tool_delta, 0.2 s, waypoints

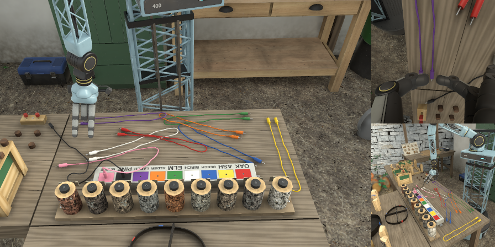R -423 901 1009, -14 99 -1, 7 0 -100, 14, tips 0 -20 157, 30 122 159, 0 16 158, -30 121 160. Camera 1751, -1 69 73, 100 1 0

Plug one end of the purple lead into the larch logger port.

R514499520500500501504t500499501i500502498m500503501r500504497
